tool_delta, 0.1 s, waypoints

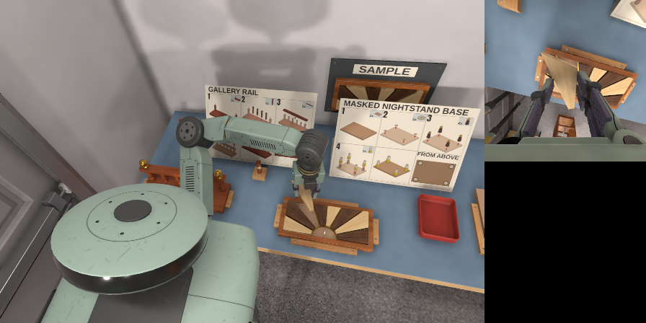R 99 888 508, -2 100 5, 100 2 4, 40. Base. Camera 1047, -9 81 58, 99 12 0

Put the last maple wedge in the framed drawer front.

R489516575499499493491 B499499500
